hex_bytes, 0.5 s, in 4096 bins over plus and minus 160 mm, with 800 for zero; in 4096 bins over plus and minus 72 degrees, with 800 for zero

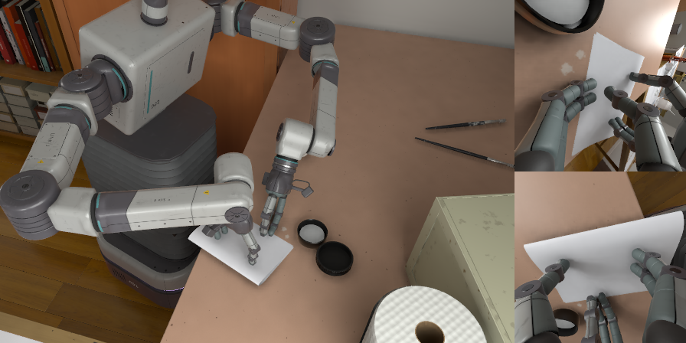R -39 880 621, 0 100 1, -70 0 71, 90, tips 0 -54 146, 12 53 147, -12 53 147. L 32 884 673, -27 73 -62, -29 -68 -67, 10, tips 0 14 146, 12 -13 147, -12 -13 147. Camera 1728, 1 71 70, 100 -1 0

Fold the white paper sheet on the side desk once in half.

9467E186E80080080049A800800800800800800800800800800800800800800800E10800800800800800800800800800
